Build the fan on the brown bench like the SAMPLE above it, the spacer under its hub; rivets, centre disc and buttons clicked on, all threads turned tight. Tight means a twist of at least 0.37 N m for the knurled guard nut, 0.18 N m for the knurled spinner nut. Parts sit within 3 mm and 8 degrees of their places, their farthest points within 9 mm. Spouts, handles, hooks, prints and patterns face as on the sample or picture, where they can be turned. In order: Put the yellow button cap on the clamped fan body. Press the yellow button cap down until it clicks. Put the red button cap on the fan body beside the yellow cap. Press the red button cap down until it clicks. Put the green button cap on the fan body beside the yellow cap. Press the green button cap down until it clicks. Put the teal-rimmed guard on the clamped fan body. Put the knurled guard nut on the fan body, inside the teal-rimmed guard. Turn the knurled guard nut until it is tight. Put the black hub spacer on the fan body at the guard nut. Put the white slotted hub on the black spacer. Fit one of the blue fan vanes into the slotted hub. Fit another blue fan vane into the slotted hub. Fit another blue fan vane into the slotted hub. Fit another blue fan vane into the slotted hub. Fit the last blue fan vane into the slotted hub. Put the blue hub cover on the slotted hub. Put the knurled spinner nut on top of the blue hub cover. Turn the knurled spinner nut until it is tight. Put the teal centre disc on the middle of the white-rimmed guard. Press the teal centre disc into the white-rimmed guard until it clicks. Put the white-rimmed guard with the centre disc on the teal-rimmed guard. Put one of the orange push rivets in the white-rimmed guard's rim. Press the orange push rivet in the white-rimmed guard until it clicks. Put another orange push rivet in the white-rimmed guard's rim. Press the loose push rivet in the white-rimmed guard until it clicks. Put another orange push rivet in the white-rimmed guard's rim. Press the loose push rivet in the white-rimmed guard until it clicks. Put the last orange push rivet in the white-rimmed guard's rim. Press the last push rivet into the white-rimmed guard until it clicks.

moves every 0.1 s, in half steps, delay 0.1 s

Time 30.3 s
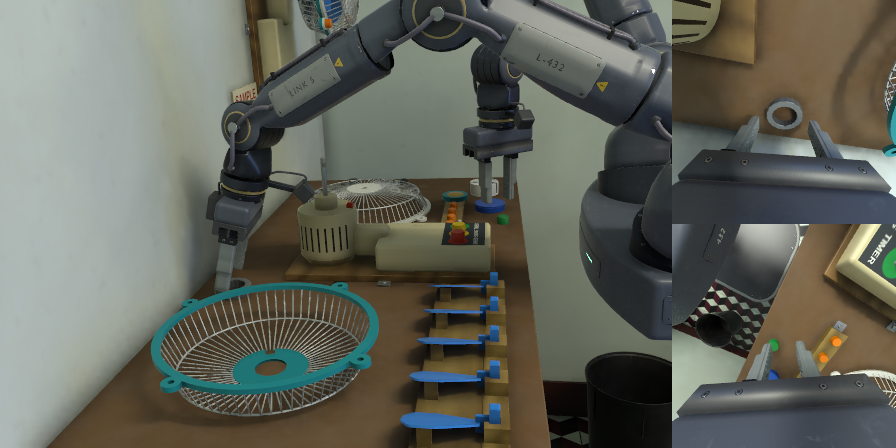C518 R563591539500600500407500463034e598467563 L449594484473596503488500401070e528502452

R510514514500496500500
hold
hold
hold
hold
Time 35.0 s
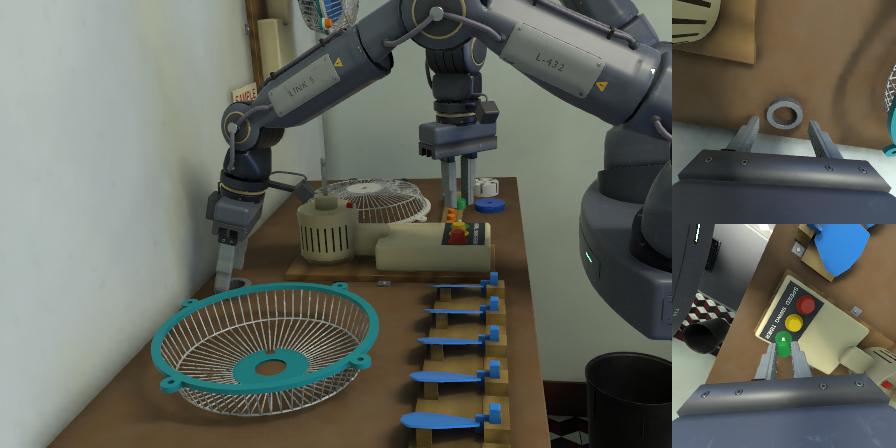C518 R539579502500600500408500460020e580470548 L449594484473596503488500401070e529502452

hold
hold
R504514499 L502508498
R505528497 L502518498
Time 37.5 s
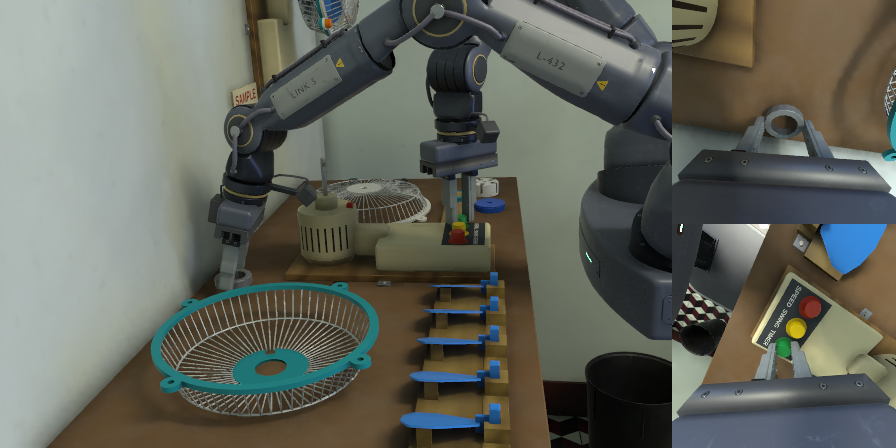C518 R539585503500600499408500460030e576472546 L452593482473596503489500401054e530499451

R502482498 L569456453500500490500
R502492498500500500471 L580460445498500489500
L587466440498500489500
L589474442500500490500
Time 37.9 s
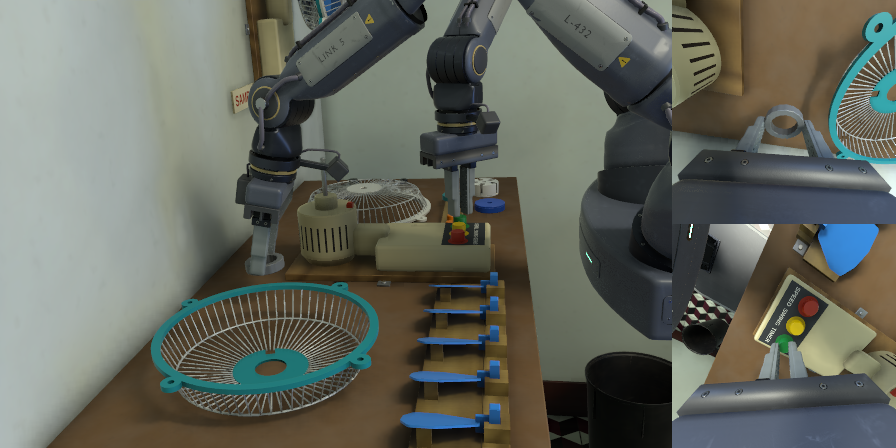C518 R539582502500600499408500460005e578471547 L466585473479598503489500401054e537487444

R500504500 L587478442499500492500
R500506500 L588480438497500491500
R502504500 L590480438497500491500
L590480438497500491500
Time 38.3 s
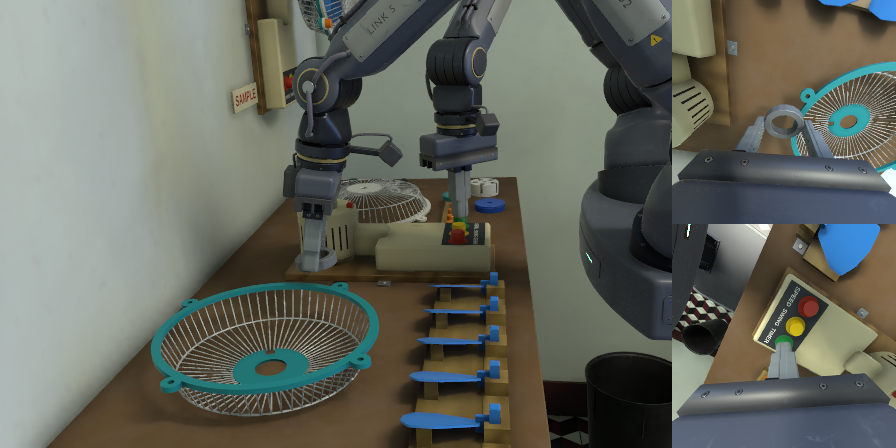C518 R539583502500600499408500460000e577472546 L485581460485599502489500401054e548475434

L589480440499500492500
L587480442499500492500
L590478438497500491500
L590478438497500491500
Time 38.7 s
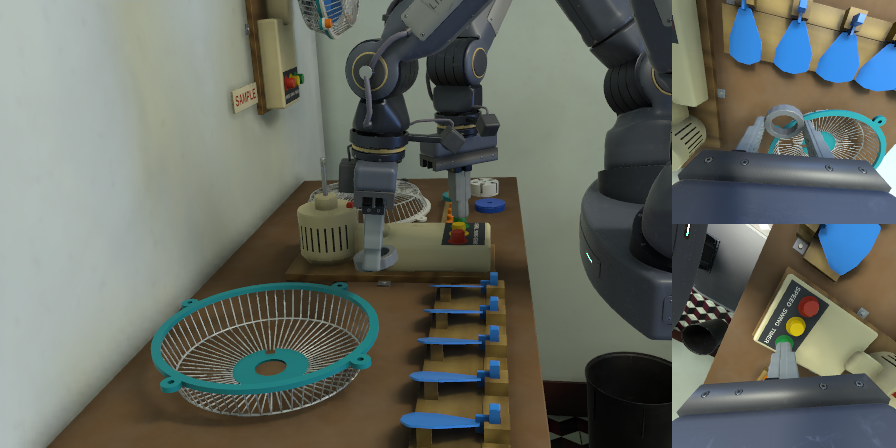C518 R539583502500600500408500460000e577472546 L507576445491600501489500401054e566465420

L589480440500500490500
L587482442499500492500
L583486441497500491500
L576492446
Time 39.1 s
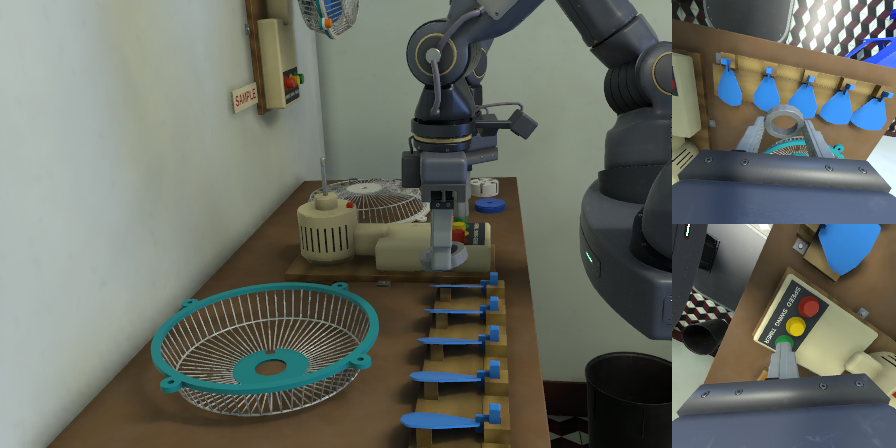C518 R539583502500600500408500460000e577472546 L524573433496600501489500401054e579462412

L555502461499500494500
L537508474
L518506489
hold
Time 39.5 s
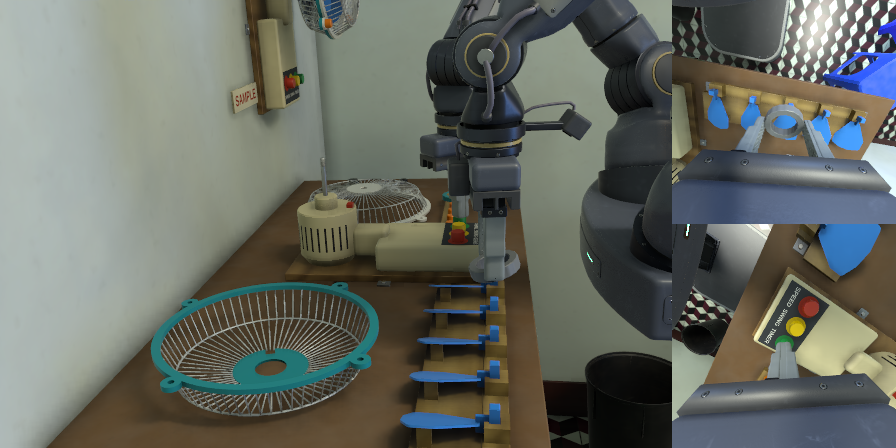C518 R539583502500600500408500460000e577472546 L535573425500600500489500401054e589461407

L502498500
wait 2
R502508502
R502516502
R504522503
R504528503
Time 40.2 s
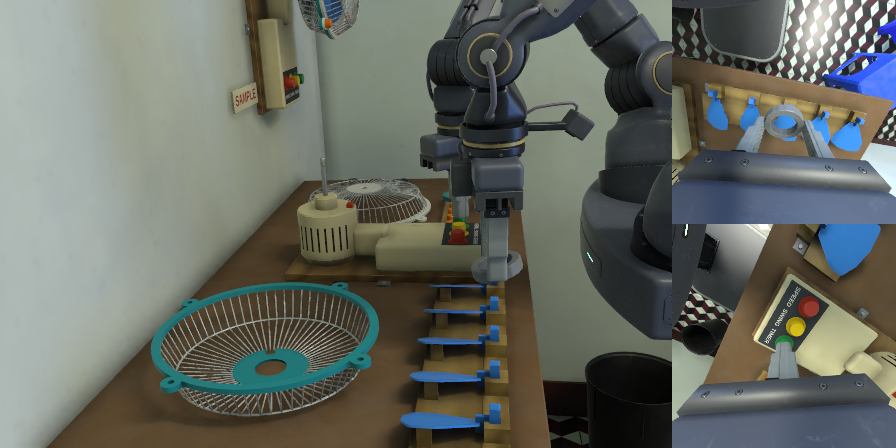C518 R539583502500600499408500460000e577472546 L535573425500600500489500401054e589461407

R504532503
R504534503500500498500
R504536503
hold
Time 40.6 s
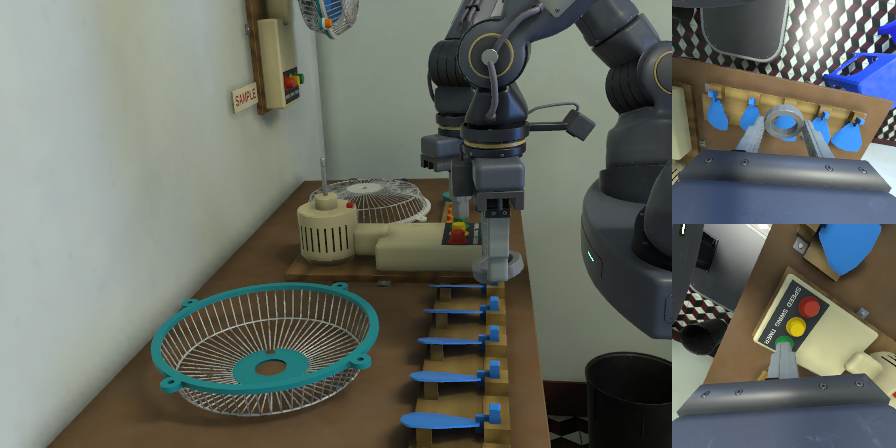C518 R539583502499600500408499460000e577472546 L535573425500600500489500401054e589461407

R504528503
R502520502
R502510502
R502502500500500500500
hold
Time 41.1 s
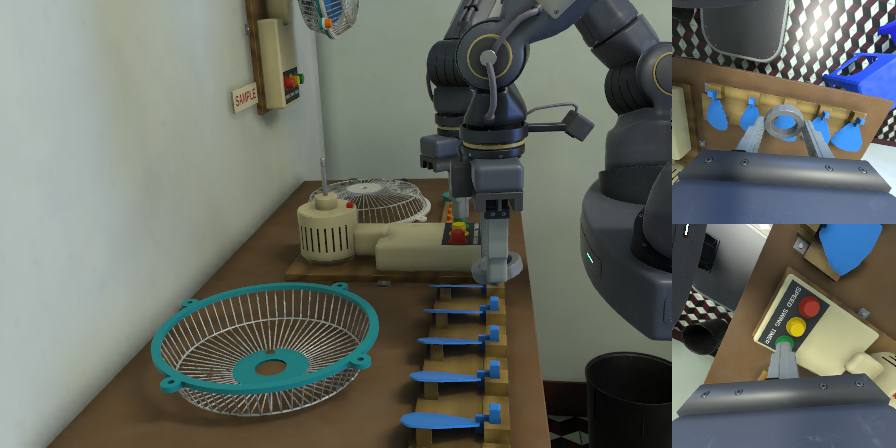C518 R539583502500600500408500460000e577472546 L535574425500600500489500401054e589462407

hold
hold
hold
R500484500e506498511
R500466500500498500522
